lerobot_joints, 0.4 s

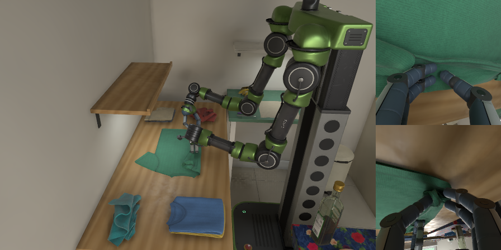R joints 20 10 91 48 -93 151, 497 -240 31, -29 46 -84, -88 -47 5, 18, tips 0 -18 146, 12 17 146, -12 17 147. L joints -17 4 97 55 -77 114, 480 -42 23, 0 -34 -94, 13 -93 34, 5, tips 0 12 145, 12 -11 147, -12 -11 147. Torso joints 610. Base. Camera 395 1179 891, 8 -86 -51, -100 -9 -1
{"right_j1.pos": 20.3, "right_j2.pos": 10.2, "right_j3.pos": 91.4, "right_j4.pos": 47.6, "right_j5.pos": -92.6, "right_j6.pos": 150.5, "right_grip.pos": 14, "right_thumb_x.pos": 0.0, "right_thumb_y.pos": -18.3, "right_thumb_z.pos": 145.8, "right_index_x.pos": 11.5, "right_index_y.pos": 16.6, "right_index_z.pos": 146.4, "right_middle_x.pos": -11.5, "right_middle_y.pos": 16.9, "right_middle_z.pos": 146.9, "left_j1.pos": -17.2, "left_j2.pos": 4.1, "left_j3.pos": 97.0, "left_j4.pos": 55.0, "left_j5.pos": -76.7, "left_j6.pos": 114.5, "left_grip.pos": 4, "left_thumb_x.pos": 0.0, "left_thumb_y.pos": 11.6, "left_thumb_z.pos": 145.2, "left_index_x.pos": 11.5, "left_index_y.pos": -10.9, "left_index_z.pos": 146.9, "left_middle_x.pos": -11.5, "left_middle_y.pos": -10.7, "left_middle_z.pos": 147.1, "t1.pos": 610.2, "forward.pos": 0.0, "left.pos": 0.0, "turn_left.pos": 0.0}

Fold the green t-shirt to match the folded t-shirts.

{"right_j1.pos": 20.2, "right_j2.pos": 10.2, "right_j3.pos": 91.7, "right_j4.pos": 47.5, "right_j5.pos": -92.7, "right_j6.pos": 150.8, "right_grip.pos": 13, "right_thumb_x.pos": 0.0, "right_thumb_y.pos": -17.5, "right_thumb_z.pos": 145.6, "right_index_x.pos": 11.5, "right_index_y.pos": 16.1, "right_index_z.pos": 146.2, "right_middle_x.pos": -11.5, "right_middle_y.pos": 16.2, "right_middle_z.pos": 146.7, "left_j1.pos": -17.2, "left_j2.pos": 4.1, "left_j3.pos": 96.8, "left_j4.pos": 55.0, "left_j5.pos": -76.6, "left_j6.pos": 114.4, "left_grip.pos": 7, "left_thumb_x.pos": 0.0, "left_thumb_y.pos": 11.8, "left_thumb_z.pos": 145.3, "left_index_x.pos": 11.5, "left_index_y.pos": -17.4, "left_index_z.pos": 149.3, "left_middle_x.pos": -11.5, "left_middle_y.pos": -12.5, "left_middle_z.pos": 147.5, "t1.pos": 610.1, "forward.pos": 0.1, "left.pos": 0.0, "turn_left.pos": 0.0}
